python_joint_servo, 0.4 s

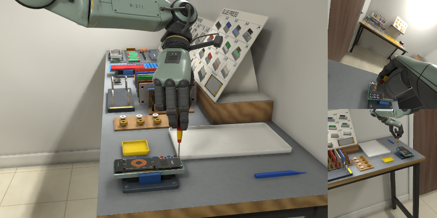R joints 7 45 37 -37 -107 124, 641 -207 135, -5 -11 -99, -68 -72 11, 1, tips 21 45 148, 31 67 150, 8 63 149, -13 50 71. Torso joints 824. Base. Camera 245 -787 425, 49 80 -35, 85 -52 0
arm.servo_j([0.124, 0.787, 0.653, -0.641, -1.862, 2.164])
arm.gripper.move(0.001)
arm.move_thumb(0.021, 0.045, 0.148)
arm.move_index(0.031, 0.067, 0.150)
arm.move_middle(0.008, 0.063, 0.149)
arm.move_ring(-0.013, 0.050, 0.071)
torso.move(0.824)
base.move(0.000, 0.000, 0.000)

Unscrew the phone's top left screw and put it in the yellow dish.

arm.servo_j([0.111, 0.690, 0.832, -0.697, -1.846, 2.007])
arm.gripper.move(0.000)
arm.move_thumb(0.022, 0.050, 0.147)
arm.move_index(0.030, 0.060, 0.148)
arm.move_middle(0.009, 0.063, 0.149)
arm.move_ring(-0.013, 0.051, 0.069)
